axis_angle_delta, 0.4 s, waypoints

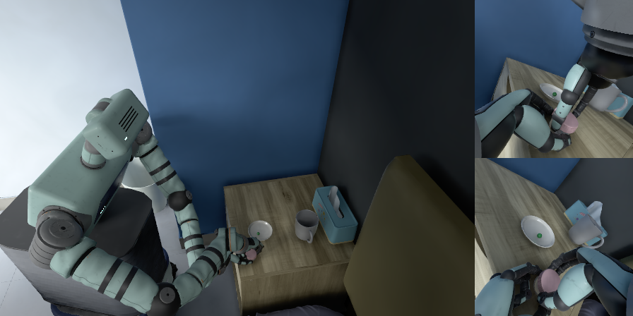R 626 47 511, -1 -1 -100, 77 63 -1, 34, tips 12 16 104, 20 63 106, 5 64 105. L 622 48 494, 94 15 -29, 16 -99 0, 19, tips 12 -16 105, 13 -58 105, 6 -37 53. Base. Camera 719 -598 1546, -15 74 -65, 98 17 -3

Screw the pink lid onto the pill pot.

right position: 0.1 0.0 -0.1; rotation: 0.00 -0.02 -1.00 51.8; gripper: 2.0; thumb: 0.2 1.1 -0.2; index: -0.1 -0.6 -0.2; middle: 0.0 -0.6 -0.1
left position: 0.0 0.1 0.0; rotation: 0.74 0.64 0.22 0.5; gripper: 0.4; thumb: 0.1 -1.3 -0.2; index: 0.1 1.0 -0.2; middle: 0.0 0.0 0.1
base: 0.0 0.0 0.0
